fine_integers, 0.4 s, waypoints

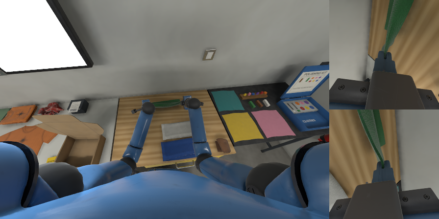R 638 -151 980, 67 9 -74, 73 10 68, 3. L 595 148 983, 62 25 -74, -74 -12 -66, 4. Base. Head 0 56. Camera 101 0 1662, 56 0 -83, 0 -100 0
63781,-15130,97979,16812,19202,7454,314,59491,14799,98296,-19178,15363,-4657,362,0,0,0,7,9774

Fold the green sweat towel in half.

62409,-15312,102216,16735,19143,7499,43,58091,14581,102516,-19234,15358,-4711,93,-14,-6,1,14,9770
